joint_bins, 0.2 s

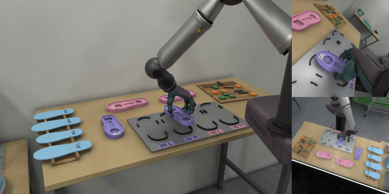R joints -51 54 17 88 137 -74 -25, 354 347 64, 0 -1 -100, 40 -92 1, 53, tips 15 14 124, 21 82 126, 4 81 125, -13 80 121, -27 80 110. Torso joints 750. Base. Camera -622 521 555, 92 -4 -40, -5 -100 -1

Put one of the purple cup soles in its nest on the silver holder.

128 132 128 125 128 129 130 101 128 128 128 128 128 128 128 128 128 128 128 128 128 128 128 128 128 128 128
